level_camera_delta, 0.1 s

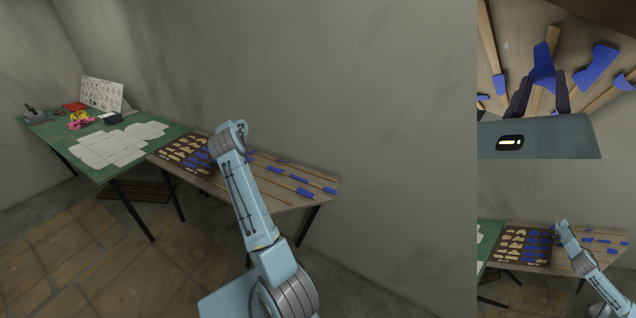R 1 567 726, 0 100 0, 3 0 100, 39. Head -26 38. Camera 620, 0 62 79, 100 0 0

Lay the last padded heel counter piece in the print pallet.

R498491497500467500497
